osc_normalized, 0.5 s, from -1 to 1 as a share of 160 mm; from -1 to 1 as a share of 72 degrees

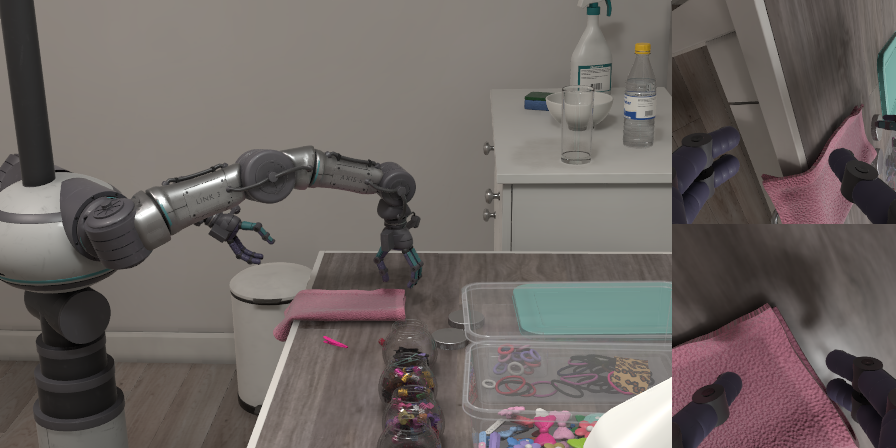R 466 -306 789, 7 2 -100, 36 -93 0, 39, tips 0 -25 96, 8 25 97, -8 25 97. L 369 -44 799, 59 -58 -57, 14 -62 77, 41, tips 0 27 96, 8 -26 97, -8 -26 97. Camera -697 -1644 1491, 58 75 -32, 78 -62 -4

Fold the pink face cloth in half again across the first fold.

[-0.040, -0.044, -0.218, 0.019, 0.014, 0.284, 0.20, 0.000, 0.005, -0.001, 0.000, -0.004, -0.001, 0.000, -0.003, 0.000, 0.000, 0.000, 0.000, 0.000, 0.000, 0.000, -0.98, 0.000, 0.107, 0.002, 0.000, -0.109, 0.002, 0.000, -0.108, 0.002]
